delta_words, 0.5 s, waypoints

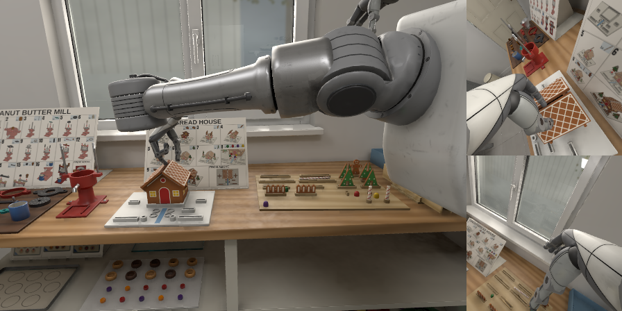R 386 -114 922, -30 94 13, -20 -19 96, 104, tips 9 -10 133, 25 112 135, 7 113 135, -11 113 131. L -221 266 907, 27 96 -2, 96 -27 6, 15, tips 15 -29 134, 16 -74 136, 7 -47 80, -11 -44 71. Base. Camera 1281, -1 27 96, 100 2 0

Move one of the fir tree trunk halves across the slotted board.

R right 0 L left 6 up 9 tipleft 4t500500500i500501500m500500500r500500500 B500500500
